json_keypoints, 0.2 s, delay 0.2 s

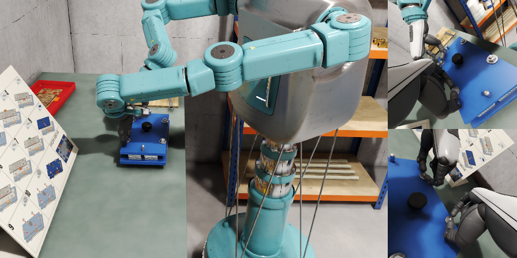R 484 -144 60, 0 1 -100, 100 -1 0, 4, tips 16 33 107, 18 59 110, 6 45 63. L 537 -32 59, 0 0 -100, 44 90 0, 3, tips 17 -34 107, 19 -59 109, 7 -45 64. Base. Camera 799 901 635, -40 -78 -49, -90 43 5
{"right": {"points": [483.6, -144.3, 179.9, 471.9, -143.4, 59.9, 495.9, -143.7, 59.9], "thumb": [16.4, 33.1, 107.0], "index": [18.1, 59.3, 109.6], "middle": [6.4, 44.8, 62.8]}, "left": {"points": [537.2, -32.1, 178.8, 542.1, -22.0, 58.7, 531.8, -42.9, 58.8], "thumb": [16.8, -33.6, 106.6], "index": [18.5, -58.8, 108.6], "middle": [6.6, -44.9, 63.6]}, "base": [0.0, 0.0, 0.000]}

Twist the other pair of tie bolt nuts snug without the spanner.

{"right": {"points": [483.5, -144.5, 178.8, 468.6, -143.9, 58.9, 497.6, -144.1, 58.8], "thumb": [17.3, 30.4, 106.4], "index": [17.1, 65.7, 108.0], "middle": [6.4, 42.7, 70.6]}, "left": {"points": [537.7, -32.0, 178.5, 544.2, -19.0, 58.5, 531.3, -45.2, 58.5], "thumb": [16.8, -30.6, 106.7], "index": [17.3, -64.4, 108.5], "middle": [6.6, -43.3, 70.8]}, "base": [0.1, -0.1, 0.000]}
